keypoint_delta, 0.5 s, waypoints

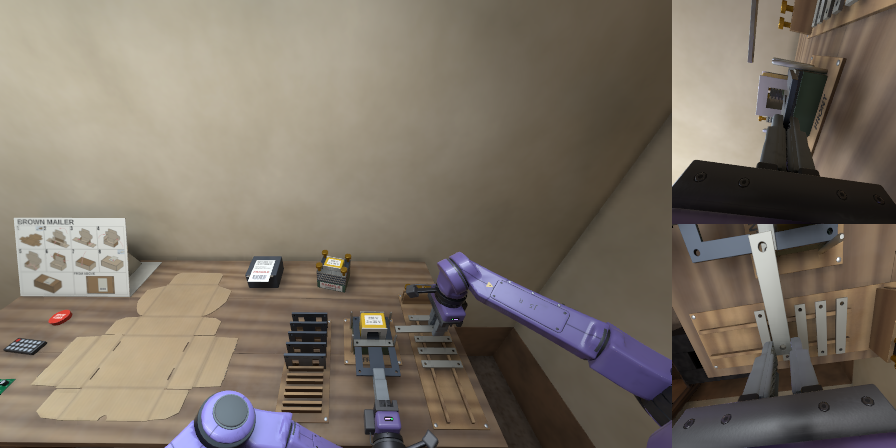R 275 588 369, 0 100 0, -2 0 100, 19. L 109 653 275, 1 7 100, 0 100 -7, 6. Base. Camera 1564, 0 56 83, 100 0 0

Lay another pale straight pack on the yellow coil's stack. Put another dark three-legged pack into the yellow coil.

R389499578499501520501501482 L500500500500492500500504499 B500500500
